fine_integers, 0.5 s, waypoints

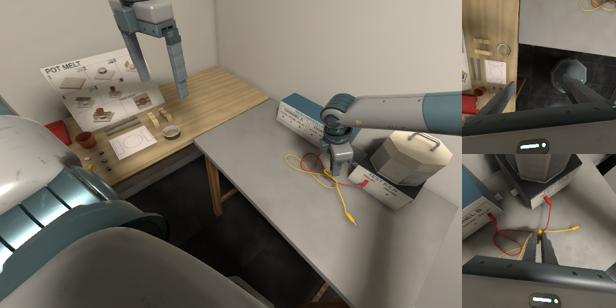R 640 -34 950, 17 -30 -94, -87 -49 0, 11. L 382 436 1244, 0 0 -100, 0 -100 0, 128. Camera 119 47 1482, 54 37 -76, 57 -82 0
64041,-3374,95032,25311,-14738,4440,1149,38160,43640,124365,31405,-2,-31,12800

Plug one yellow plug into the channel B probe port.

71232,6570,93491,29277,-7105,5151,0,38158,43642,124365,31397,-1,-29,12800
